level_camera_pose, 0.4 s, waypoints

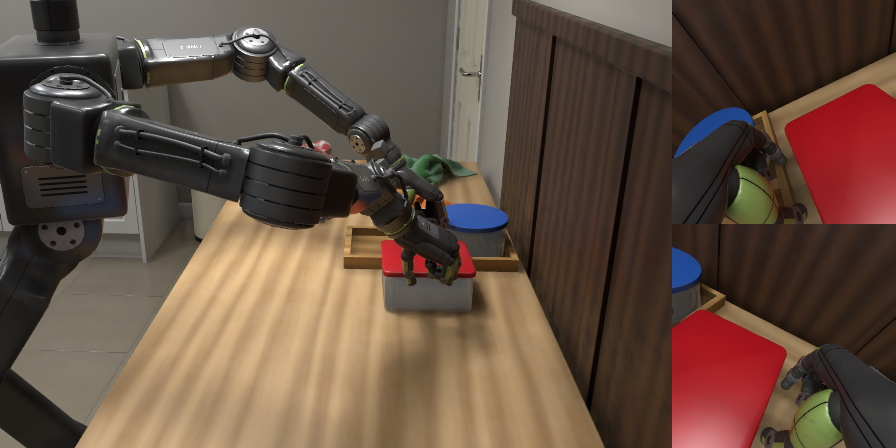R 158 516 1059, 2 96 27, 100 -1 -3, 29, tips 15 16 125, 15 77 125, 6 43 74, -10 40 66, -21 39 59. L 165 514 1239, 0 97 -26, -100 1 3, 29, tips 15 -16 125, 15 -78 125, 6 -43 74, -10 -40 66, -22 -39 59. Base. Camera 591, 0 37 93, 100 0 0
R540629515502596527600499497029t500500500i500500500m500500500r500500500l500500500 L541629560500597474400501503029t500500500i500500500m500500500r500500500l500500500 B500500500

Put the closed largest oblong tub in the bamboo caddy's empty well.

R540630518502596527600499497032t500498500i500502500r500500501l500500501 L541629556500597474400501503032t500502500i500498500m500500501r499500500l501500501
